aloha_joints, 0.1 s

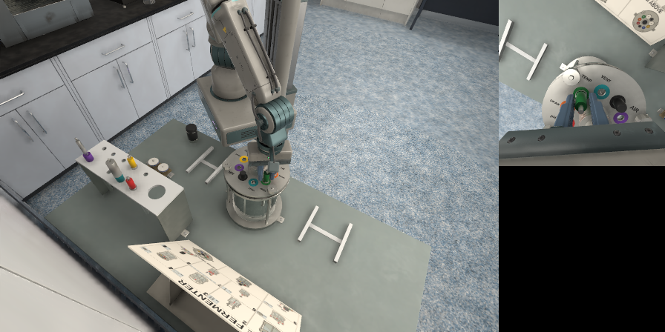R joints -54 33 38 113 -28 44 34, 112 458 251, 0 0 -100, 96 -28 0, 24. Torso joints 590. Base. Camera 342 852 840, -26 -58 -77, -93 38 3
[-0.938, 0.570, 0.658, 1.972, -0.495, 0.767, 0.597, 0.21, 0.590, 0.000, 0.000, 0.000]

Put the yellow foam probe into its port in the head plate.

[-0.939, 0.565, 0.660, 1.970, -0.492, 0.771, 0.597, 0.29, 0.590, 0.000, 0.000, 0.000]
